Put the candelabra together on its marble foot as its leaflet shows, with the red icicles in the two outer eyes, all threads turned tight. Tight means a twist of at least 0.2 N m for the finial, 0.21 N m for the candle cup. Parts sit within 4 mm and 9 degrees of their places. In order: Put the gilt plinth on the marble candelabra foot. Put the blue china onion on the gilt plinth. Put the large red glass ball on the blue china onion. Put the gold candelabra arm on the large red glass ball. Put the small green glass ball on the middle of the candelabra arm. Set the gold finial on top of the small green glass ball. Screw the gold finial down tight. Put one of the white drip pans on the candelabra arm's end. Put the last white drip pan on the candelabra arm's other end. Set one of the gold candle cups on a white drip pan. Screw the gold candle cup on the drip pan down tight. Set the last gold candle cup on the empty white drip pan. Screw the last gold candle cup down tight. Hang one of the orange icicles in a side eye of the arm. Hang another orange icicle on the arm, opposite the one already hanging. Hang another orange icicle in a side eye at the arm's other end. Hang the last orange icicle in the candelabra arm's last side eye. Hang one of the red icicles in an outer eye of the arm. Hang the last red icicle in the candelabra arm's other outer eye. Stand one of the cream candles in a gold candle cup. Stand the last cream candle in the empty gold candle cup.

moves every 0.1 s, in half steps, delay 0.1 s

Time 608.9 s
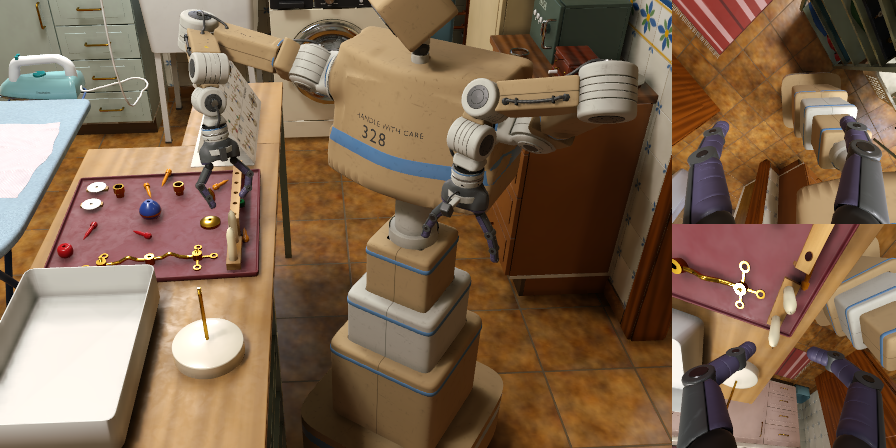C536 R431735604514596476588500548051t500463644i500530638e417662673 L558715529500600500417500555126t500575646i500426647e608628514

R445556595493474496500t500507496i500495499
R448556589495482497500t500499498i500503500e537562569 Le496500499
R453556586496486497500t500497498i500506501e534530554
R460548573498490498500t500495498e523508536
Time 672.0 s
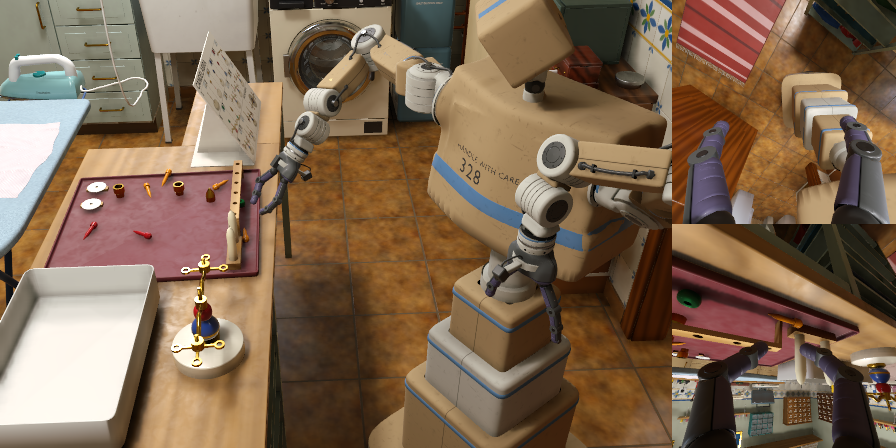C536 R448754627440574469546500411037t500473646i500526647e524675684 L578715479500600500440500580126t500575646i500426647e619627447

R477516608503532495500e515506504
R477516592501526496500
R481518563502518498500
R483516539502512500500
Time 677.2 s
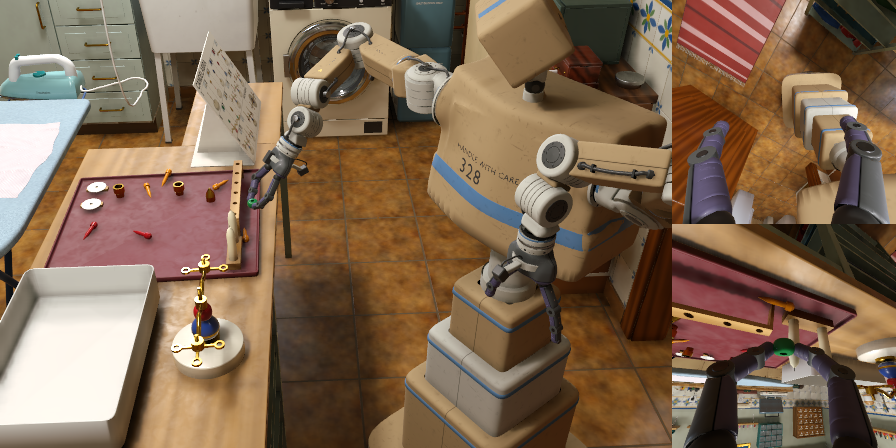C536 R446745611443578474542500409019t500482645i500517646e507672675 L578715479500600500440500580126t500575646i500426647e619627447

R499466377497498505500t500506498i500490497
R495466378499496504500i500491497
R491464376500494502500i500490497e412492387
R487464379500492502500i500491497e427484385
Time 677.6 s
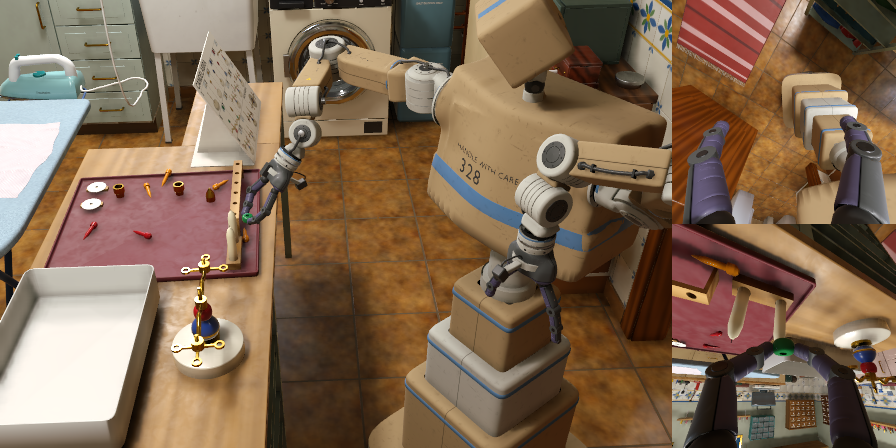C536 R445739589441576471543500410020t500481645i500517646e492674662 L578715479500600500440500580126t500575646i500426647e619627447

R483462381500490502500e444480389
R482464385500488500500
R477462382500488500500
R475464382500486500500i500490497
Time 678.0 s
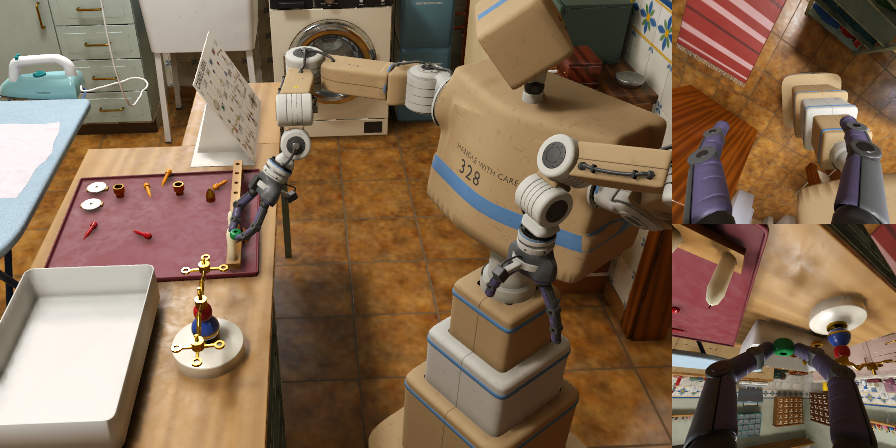C536 R441731560444576467551500414020t500481645i500518646e479670634 L578715479500600500440500580126t500575646i500426647e620627447

R472464385500486500500t500509497i500487495
R470466385500486500500t500511496i500485494
R470470387500486500500t500512495i500482493
R473478395500486500500t500514495i500480492
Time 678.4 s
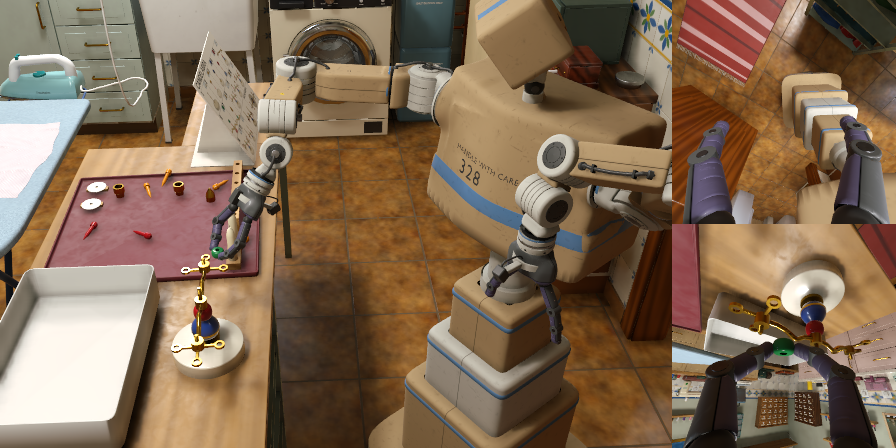C536 R435726538447576463558500419019t500481645i500517646e477667618 L578715479500600500440500580126t500575646i500426647e620627447

R475486405498486500500t500515494i500478491e510490410
R483500434498490502500
R489510463498494502500
R496512486
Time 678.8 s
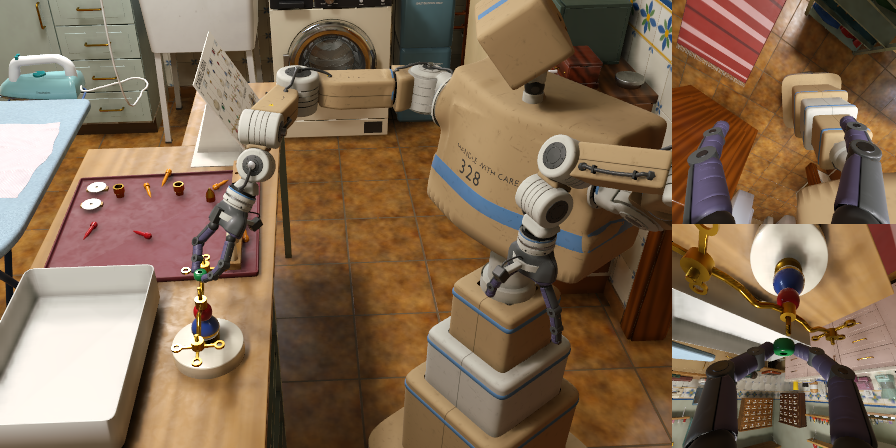C536 R430724518452577458565500424019t500482645i500517646e479666599 L578716478500600500440500580126t500575646i500426647e620627447

Rt500512495i500482492
R501498504t500507497i500489496
Rt500506498i500491497
Rt500506498
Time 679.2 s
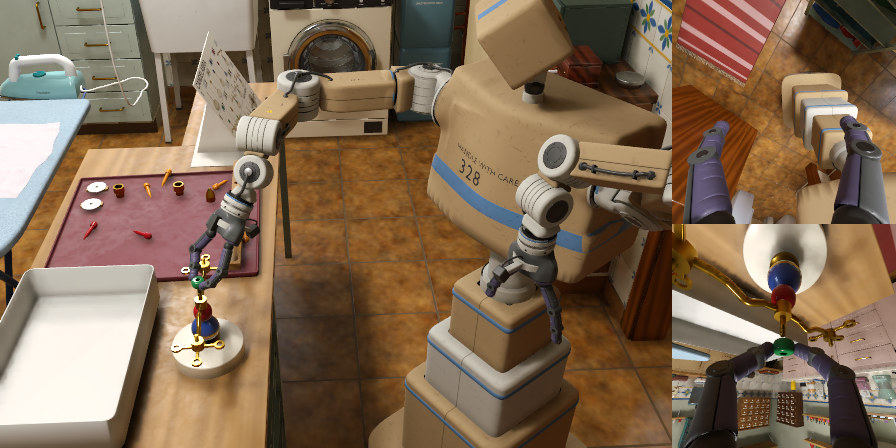C536 R430725517452577457566500425019t500481645i500517646e479666599 L578715479500600500440500580126t500575646i500426647e620627447

hold
R503498504
hold
R503496504
hold
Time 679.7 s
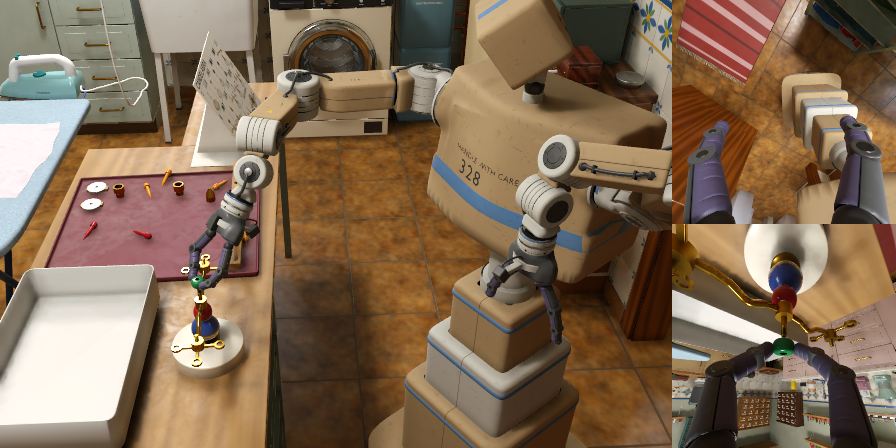C536 R429725517452577457566500425020t500481645i500517646e479667599 L578716478500600500440500580126t500575646i500426647e620627447

hold
R502498502
R502500502500500502500
R502504502497500505500
R504506501495500505500
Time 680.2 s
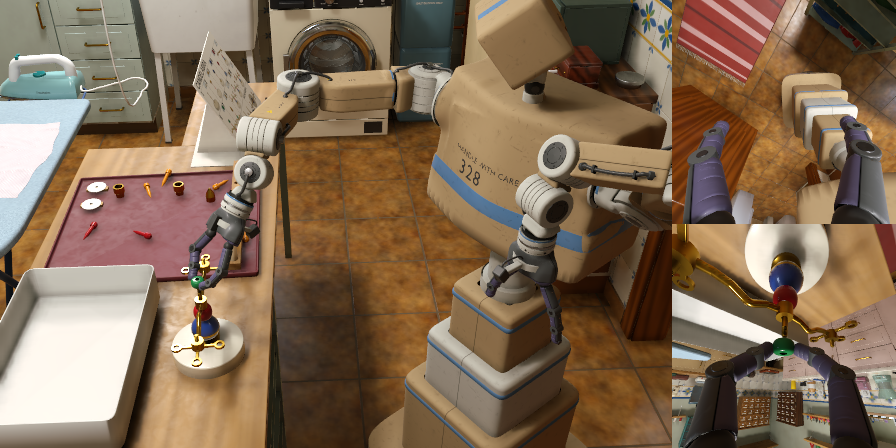C536 R429725517451576457566500425020t500481645i500517646e479667599 L578716478500600500440500580126t500575646i500426647e620627447

R502506502
R502504502
R502502502
R502502502500500502500
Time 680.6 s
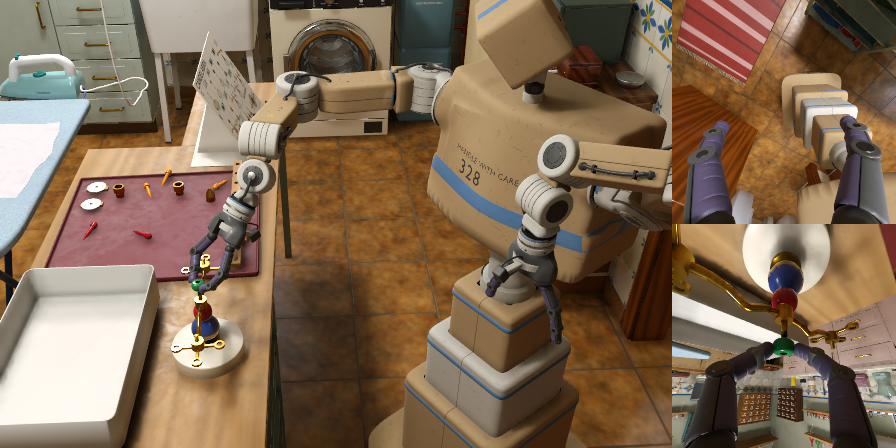C536 R429727517450574456566500425020t500481645i500517646e478669601 L578716478500600500440500580126t500575646i500426647e620627447

hold
R504500501
hold
R502498502
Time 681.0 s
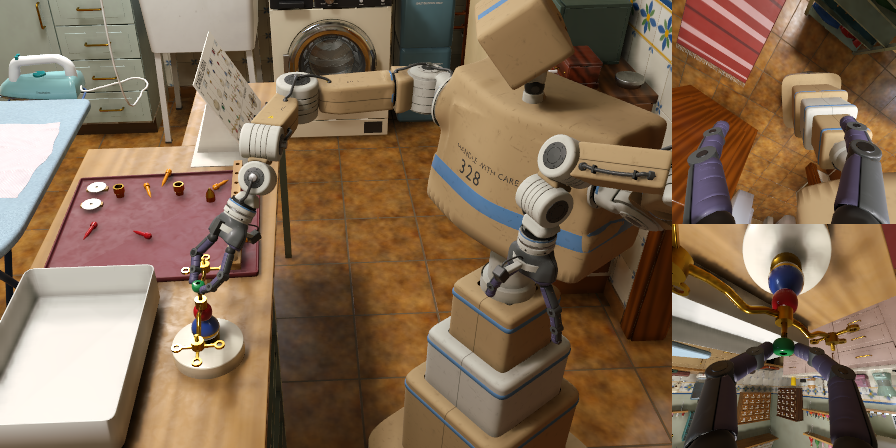C536 R430728517449574456566500425020t500481645i500517646e478669601 L578716478500600500440500580126t500575646i500426647e620627447

hold
hold
R502510502
R502520502
R502522502
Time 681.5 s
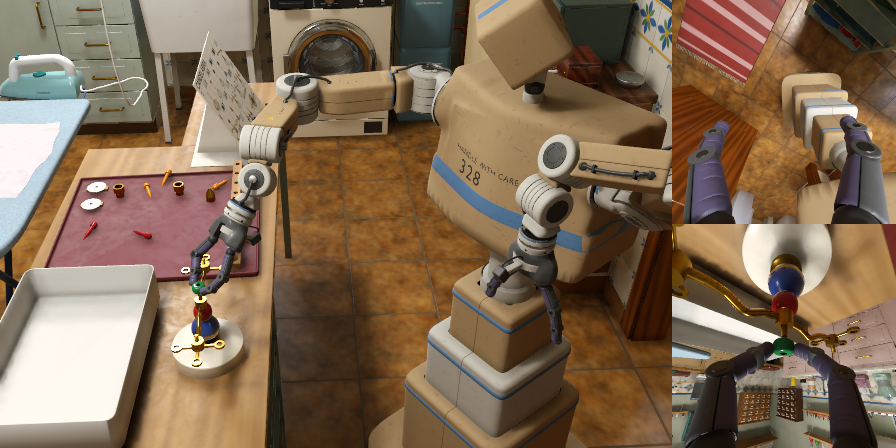C536 R429730517449574456566500425020t500481645i500517646e478670601 L578716478500600500440500580126t500575646i500426647e620627447

R502518502
R502514502
R502510502
hold
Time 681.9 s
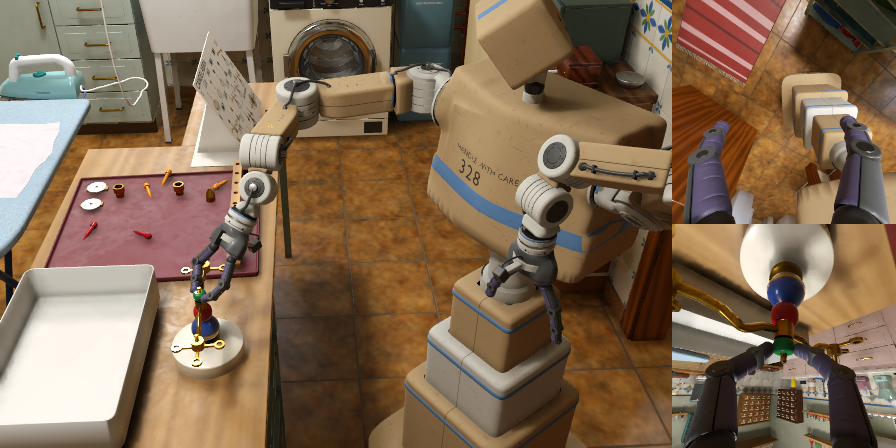C536 R429734517449574456566500425020t500481645i500517646e478672601 L578716479500600500440500580126t500575646i500426647e620627447

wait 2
Rt500503499i500496499
Rt500499500i500499500
Rt500498500i500502500
Rt500496500i500504500
Rt500494500i500507500
Ri500507500
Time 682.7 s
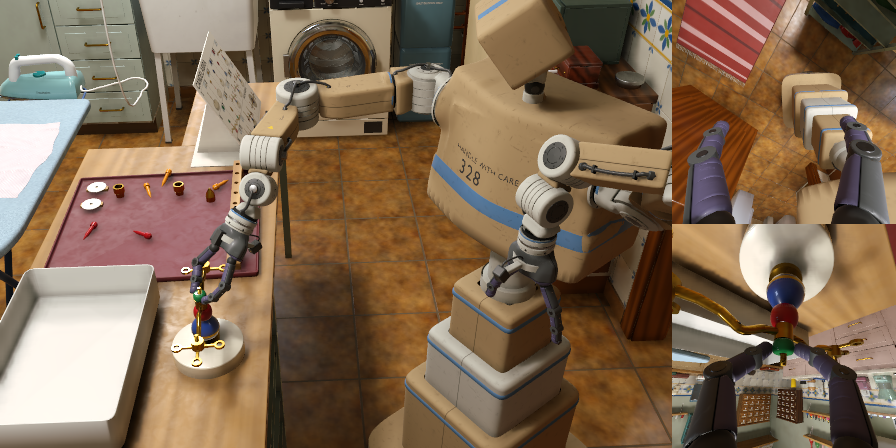C536 R429734517449574456566500425026t500478645i500520646e478673601 L578716478500600500440500580126t500575646i500426647e620627447

Ri500505500
Ri500502500
R507486505
R511470509
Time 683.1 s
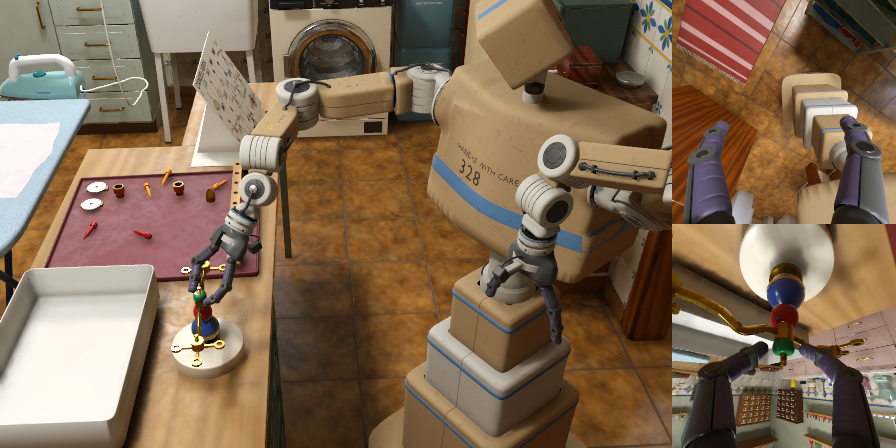C536 R429734517449574456566500425036t500473645i500526646e478673601 L578716479500600500440500580126t500575646i500426647e620627447

R514448512
R516430514500500498500
R512430510
R509444505
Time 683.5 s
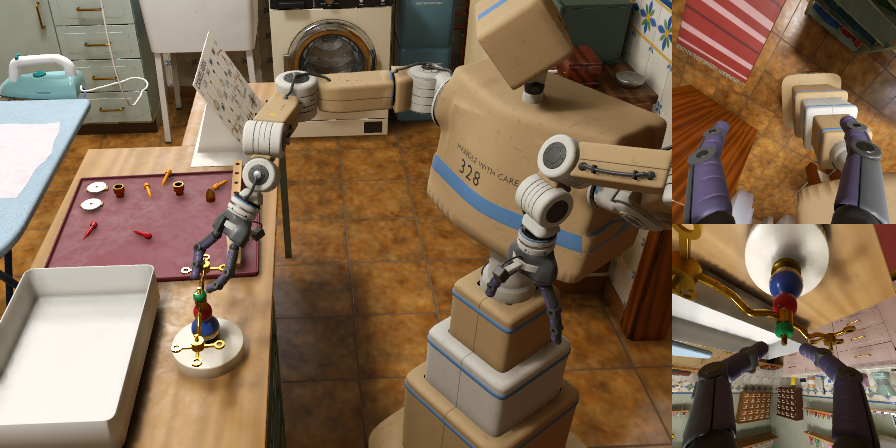C536 R432723519450574456566500425036t500473645i500526646e478666604 L578715479500600500440500580126t500575646i500426647e620627447

R504464501
hold
hold
hold
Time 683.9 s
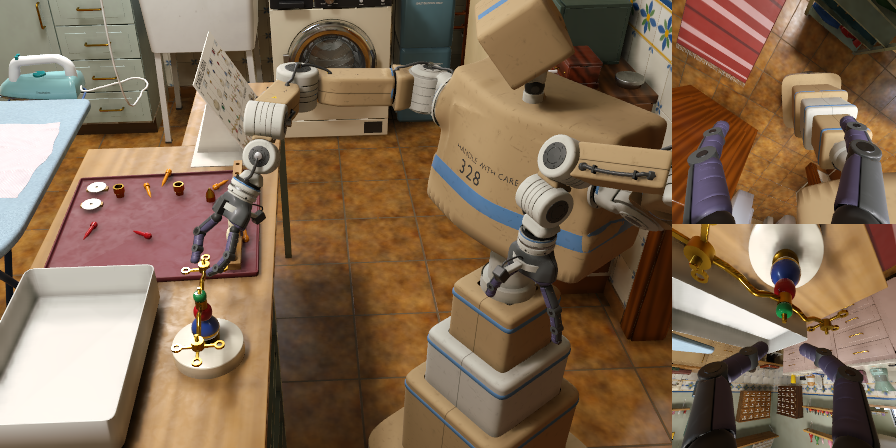C536 R432718520450574456566500425036t500473645i500526646e478664604 L578716478500600500440500580126t500575646i500426647e620627447

B502499500
B508495500
B516489501
B524483501
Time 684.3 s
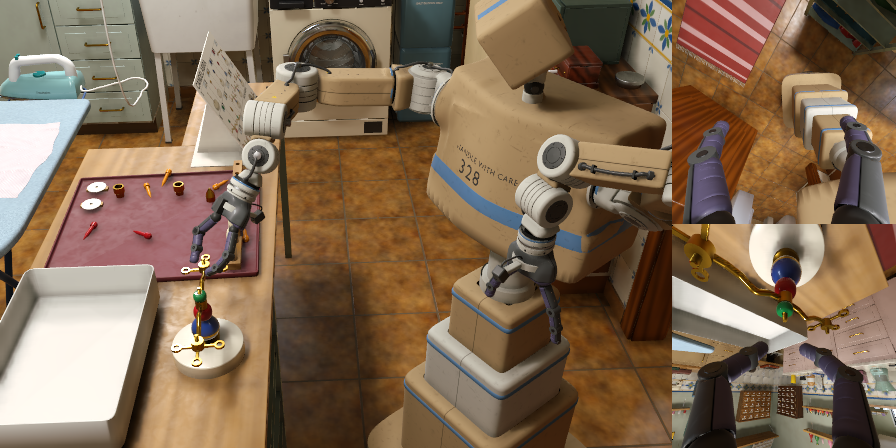C536 R431717519450574456566500425036t500473645i500526646e476664603 L577715478500600500441500580126t500575646i500426647e618627447

B531478501
B535475501
B540472502
R505494503 B542471502
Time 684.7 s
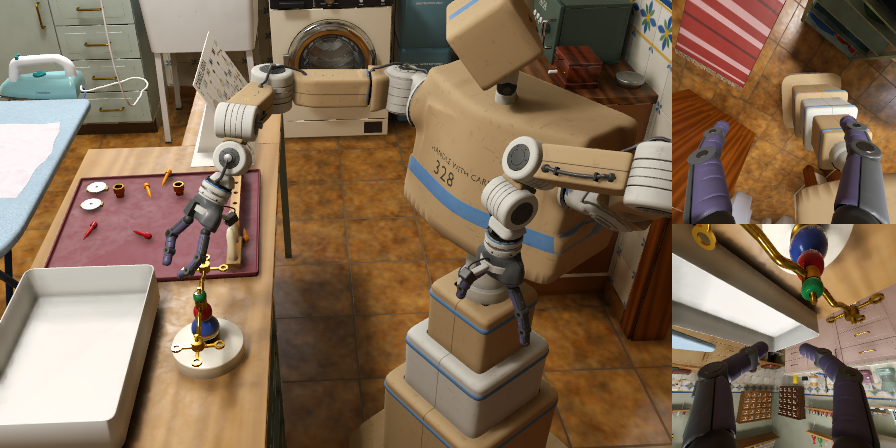C536 R414718518450575456566500425036t500473645i500526646e457664602 L560716478500600500440500580126t500575646i500426647e599627447

B541471501
B537474501
B533477501
B526482501
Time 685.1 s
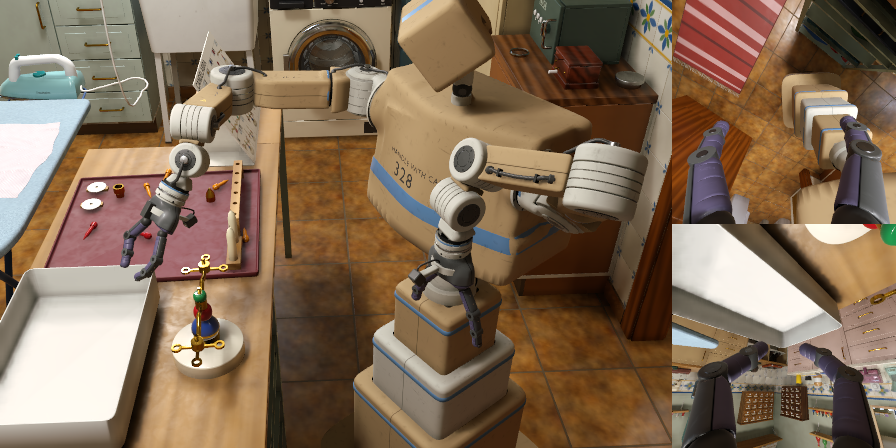C536 R396718517450574455566500425036t500473645i500526646e441664602 L542716477500600500440500580126t500575646i500426647e584627446

B519487501
B511493501
hold
hold
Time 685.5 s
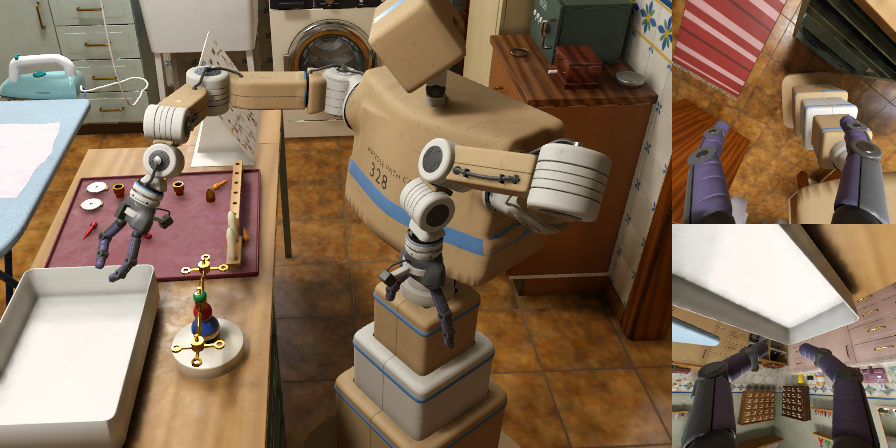C536 R386718517451574455567499425036t500473645i500526646e431664601 L532715477500600500440500580126t500575646i500426647e575627446

hold
hold
hold
hold
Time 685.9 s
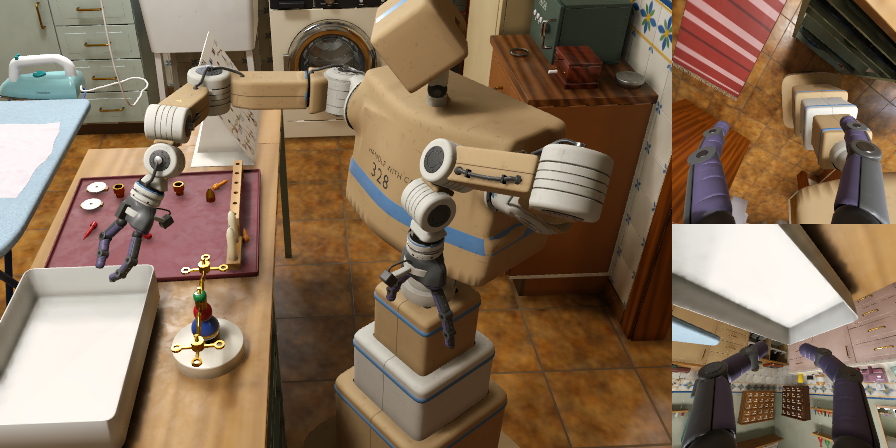C536 R387717516450574455567500425036t500473645i500526646e431664601 L532715477500600500440500580126t500575646i500426647e574627446

hold
R503498506
R505506522502502498500
R508516543505504495500
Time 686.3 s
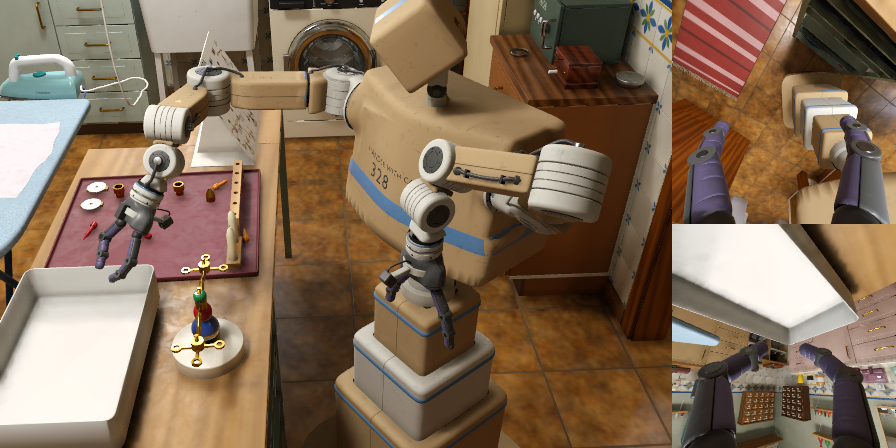C536 R386718517450574455567500425036t500473645i500526646e431664601 L532716477500600500440500580126t500575646i500426647e574627446

R509526571507504491500
R512534595509504489500
R514540611511506489500
R517540617511506489500
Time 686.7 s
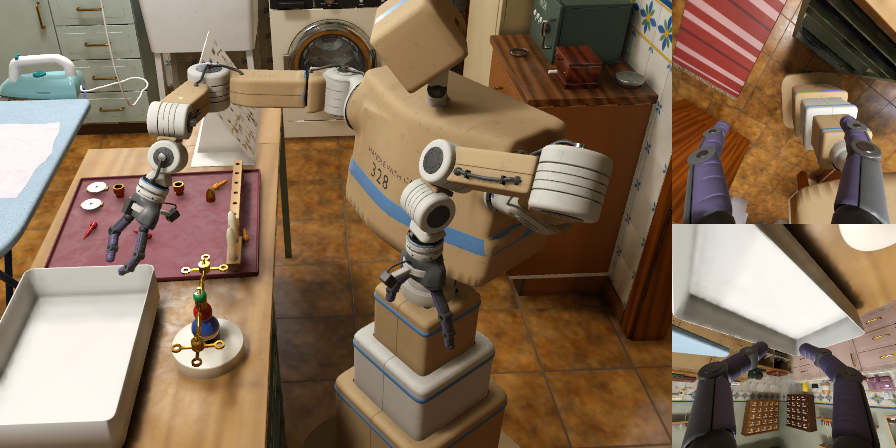C536 R388724533454579461564500423036t500473645i500526646e430667615 L532716477500600500440500580126t500575646i500426647e575627446

R520540620509506489500
R520540620509506489500
R522538620509504491500
R524534620507504491500
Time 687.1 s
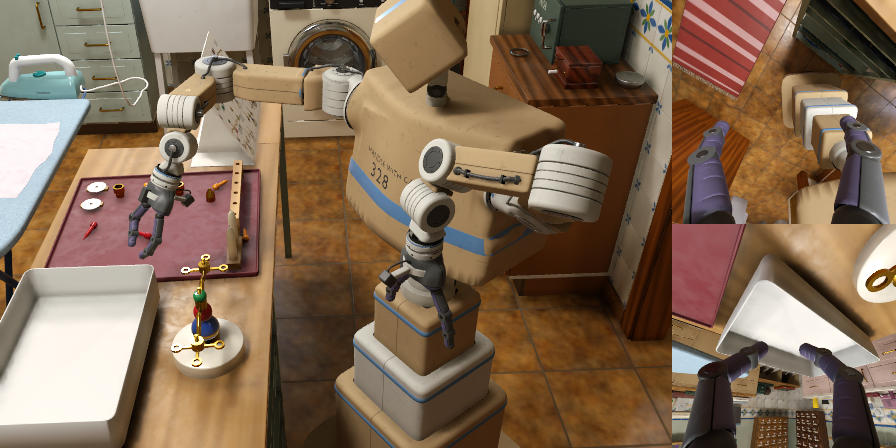C536 R391732555457584467561500421036t500473645i500526646e431670630 L532715477500600500440500580126t500575646i500426647e575627446

R526532620505502491500
R526530622505502493500
R528528621505502495500
R529526619503502496500
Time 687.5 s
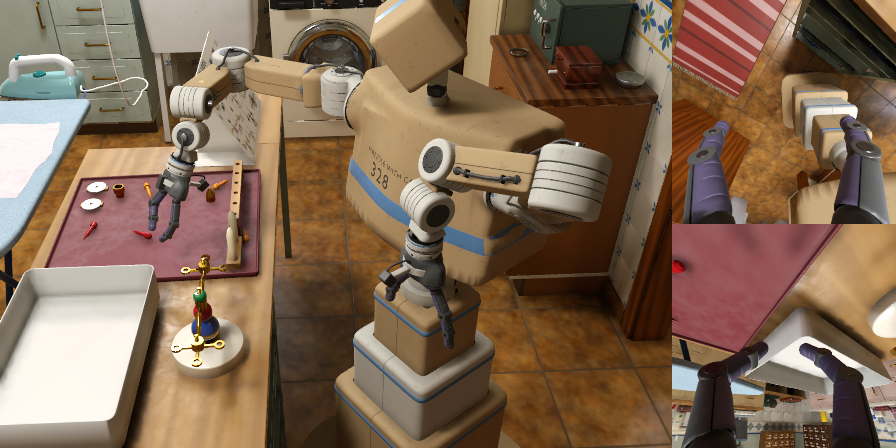C536 R397740583461588472559500419036t500473645i500526646e442673655 L532715477500600500440500580126t500575646i500426647e574627446

R530524621503500496500
R530522623503498496500
R530522623505498493500
R530522621505498491500e572496555
